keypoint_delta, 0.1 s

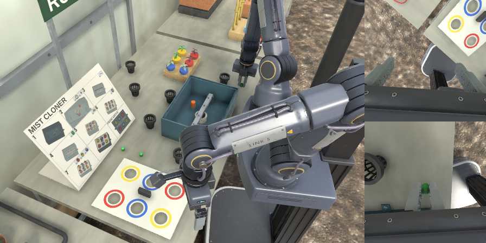R 318 960 1191, 0 100 0, 92 1 -39, 14. L 43 700 390, 0 100 0, -22 0 97, 110. Base. Camera 1025, 2 72 69, 100 -3 0

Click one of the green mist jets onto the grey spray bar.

R488461493513501493488501504 L500500500499500500499500500 B500500500
